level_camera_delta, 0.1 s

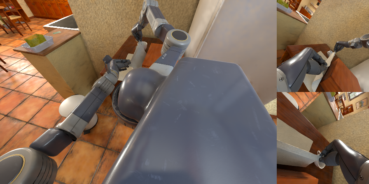R 10 332 787, 27 92 30, -87 10 48, 0, tips 14 39 126, 19 54 126, 2 49 126, -12 47 122, -28 48 109. L -59 336 504, 74 20 64, 65 -2 -76, 0, tips 14 -40 125, 22 -49 125, 4 -51 126, -13 -47 122, -27 -49 110. Camera 473, 0 76 64, 100 0 0

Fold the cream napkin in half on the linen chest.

R477514509501500494500t505534484i501482492m503489494r500501500l500500500 L478514506496488493500t505470485i497516493m500509495r500499500
